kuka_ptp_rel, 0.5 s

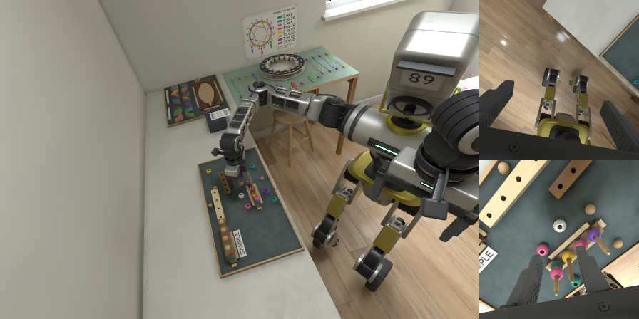R joints 111 76 -112 105 -86 87 -93, 399 -388 140, 0 0 -100, -85 -52 0, 42. L joints 157 20 -126 77 -31 103 -137, 382 130 467, 0 0 -100, 0 -100 0, 110. Torso joints 384. Base. Camera 719 132 891, -38 -58 -72, -73 66 -15

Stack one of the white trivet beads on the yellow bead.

R: PTP_REL {A1 -4.86, A2 -1.56, A3 -7.25, A4 -3.06, A5 -2.63, A6 -11.29, A7 -11.41}
L: PTP_REL {A1 0.03, A2 -0.14, A3 0.07, A4 -0.52, A5 0.06, A6 0.40, A7 -0.13}
SET_torso({t1 -2.3})
